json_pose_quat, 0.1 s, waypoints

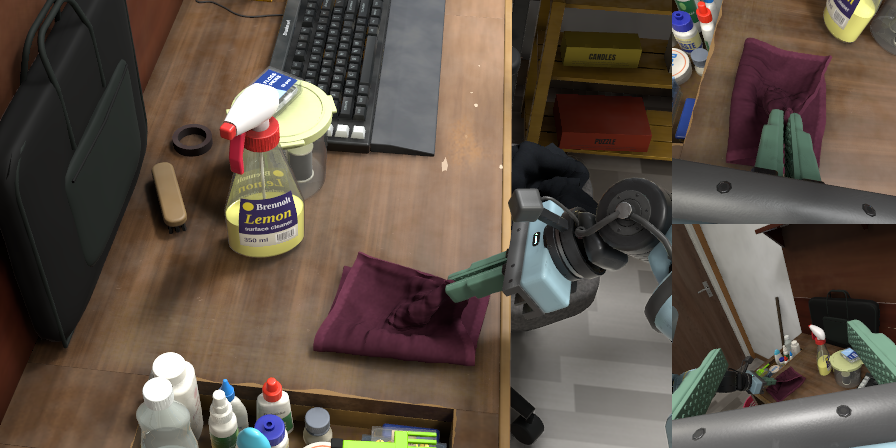R 409 -59 506, 16 98 -7, 99 -16 -2, 110. L 322 384 75, 67 37 -64, 48 -88 -1, 4. Camera -31 969 852, 47 -52 -71, -74 -67 0
{"right": {"position": [0.409, -0.059, 0.506], "rotation": [0.448, -0.563, -0.469, -0.513], "gripper": 0.110}, "left": {"position": [0.322, 0.384, 0.075], "rotation": [0.110, -0.879, -0.222, -0.407], "gripper": 0.004}}

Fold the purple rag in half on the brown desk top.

{"right": {"position": [0.408, -0.059, 0.507], "rotation": [0.448, -0.562, -0.468, -0.514]}, "left": {"position": [0.322, 0.385, 0.076], "gripper": 0.000}}
